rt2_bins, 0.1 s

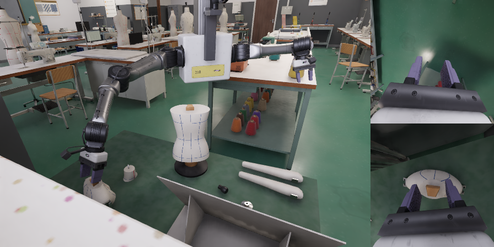R 635 -643 111, 29 -29 -91, -69 -72 0, 55. L 403 421 334, 25 13 -96, -44 -86 -24, 43. Base. Camera 1317 -409 647, -87 18 -46, 22 98 -3

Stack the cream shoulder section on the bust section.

0 128 128 124 128 128 128 106 128 128 128 128 128 128 138 128 128 128
